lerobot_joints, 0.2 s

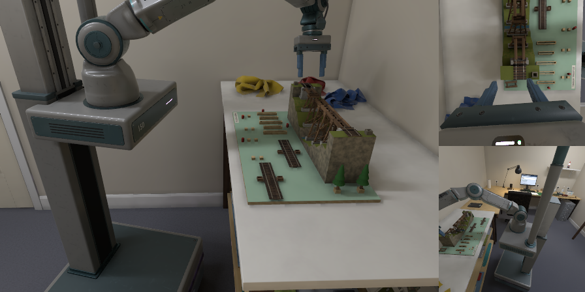R joints -17 60 42 62 -51 81 -50, 611 332 168, 9 -28 -96, -95 -32 0, 64. Torso joints 555. Base. Camera 548 -745 440, -20 86 -47, 97 23 0
{"j1.pos": -17.2, "j2.pos": 59.9, "j3.pos": 41.6, "j4.pos": 62.1, "j5.pos": -51.2, "j6.pos": 81.0, "j7.pos": -49.5, "grip.pos": 58, "t1.pos": 555.5, "forward.pos": 0.0, "left.pos": 0.0, "turn_left.pos": 0.0}

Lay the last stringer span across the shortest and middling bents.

{"j1.pos": -24.9, "j2.pos": 65.2, "j3.pos": 37.6, "j4.pos": 54.8, "j5.pos": -54.4, "j6.pos": 84.3, "j7.pos": -48.1, "grip.pos": 58, "t1.pos": 555.5, "forward.pos": 0.0, "left.pos": 0.0, "turn_left.pos": 0.0}
